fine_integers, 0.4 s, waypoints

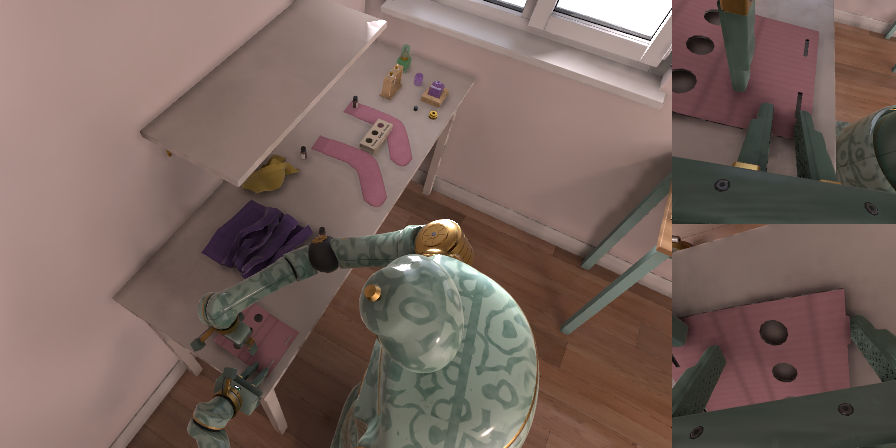R 515 -19 27, -3 -1 -100, 98 -21 -3, 110. L 421 33 18, -16 -82 -56, -98 20 -1, 20. Base. Camera 143 293 1226, 17 -53 -83, -94 -33 2
51531,-1884,2688,-24360,-19693,467,11000,42131,3304,1750,14357,-17624,7815,2018,0,0,0

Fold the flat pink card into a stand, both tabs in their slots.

49972,-1362,5949,-24197,-19676,585,11000,41961,3426,731,14517,-17803,7662,2002,3,12,1
